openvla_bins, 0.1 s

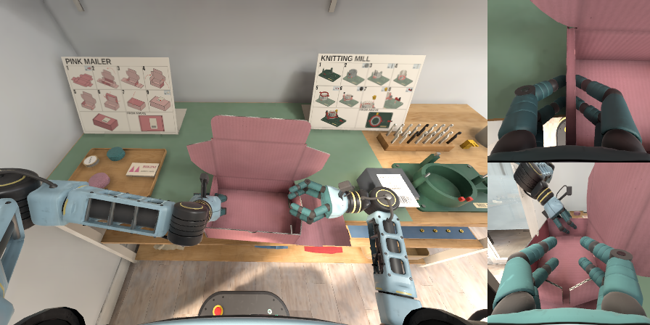R 141 108 525, -99 1 12, 7 -78 63, 32, tips 18 -24 131, 19 24 131, -19 24 131, -19 -24 131. L -98 121 583, 4 2 100, 100 6 -4, 3, tips 19 11 128, 19 -8 127, -19 -9 127, -19 10 127. Base. Head 0 51. Camera 1372, 0 -63 -78

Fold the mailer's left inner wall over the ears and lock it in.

125 126 130 128 127 126 75 128 128 128 128 128 128 128 128 128 128 128 128 125 128 128 128 127 126 0 128 128 128 128 128 128 128 128 128 128 128 128 128 128 128 128 128
